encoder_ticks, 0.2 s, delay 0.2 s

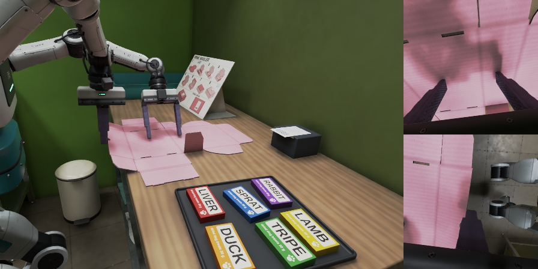R joints 137 8 -127 108 -43 58 168, 353 -23 40, -5 1 -100, -99 15 5, 0. L joints 108 9 -126 57 -28 63 108, 568 -9 19, -7 -47 -88, 99 -16 0, 104. Torso joints 266. Base. Camera 224 -789 358, 51 78 -37, 85 -53 5
3605,2133,606,3279,1561,2705,3962,0,3275,2156,617,2698,1728,2765,3275,104,266,0,0,2048

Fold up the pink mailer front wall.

3600,2170,604,3190,1568,2788,3881,0,3262,2149,604,2699,1714,2753,3275,104,266,0,0,2048
